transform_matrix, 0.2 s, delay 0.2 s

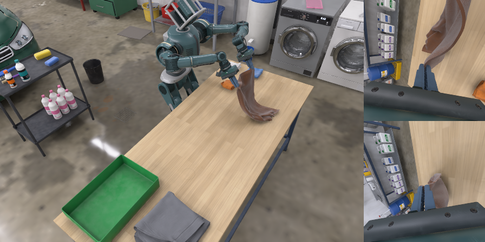R 574 -180 319, 62 2 -78, -78 -12 -62, 4. L 567 50 320, 60 -1 -80, -80 1 -60, 3. Base. Camera 1149 -1467 1350, -45 56 -69, 80 59 -4
right matrix: 0.103 -0.778 0.619 0.574 -0.993 -0.119 0.016 -0.180 0.062 -0.616 -0.785 0.319; gripper: 0.004
left matrix: -0.016 -0.797 0.604 0.567 -1.000 0.011 -0.013 0.050 0.004 -0.604 -0.797 0.320; gripper: 0.003
base: 0.000 0.000 0.000

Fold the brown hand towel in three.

right matrix: 0.047 -0.737 0.674 0.571 -0.998 -0.055 0.009 -0.184 0.030 -0.674 -0.739 0.357; gripper: 0.001
left matrix: -0.009 -0.750 0.662 0.568 -1.000 0.000 -0.013 0.047 0.010 -0.662 -0.750 0.357; gripper: 0.000
